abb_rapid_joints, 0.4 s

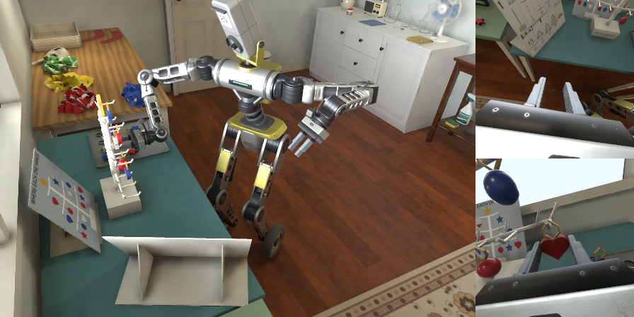R joints 64 64 -114 107 -31 -90 -50, 485 -423 145, 84 -54 0, -54 -84 0, 52. L joints 89 120 -76 133 -65 57 154, 321 364 317, 59 -37 -72, -58 -81 -5, 36. Torso joints 377. Base. Camera 1339 730 1026, -70 -42 -58, -53 85 2
T_ROB_R: MoveAbsJ [63.9,63.7,-114.2,106.7,-31.1,-90.0,-50.2], vmax, fine, tool0;
T_ROB_R: g_MoveTo 51.7;
T_ROB_L: MoveAbsJ [88.7,120.1,-76.0,132.8,-65.1,57.3,153.5], vmax, fine, tool0;
T_ROB_L: g_MoveTo 35.9;
Set_torso [377.1];
Set_base [0.0,0.0,0.0];

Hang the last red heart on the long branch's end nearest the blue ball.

T_ROB_R: g_MoveTo 66.7;
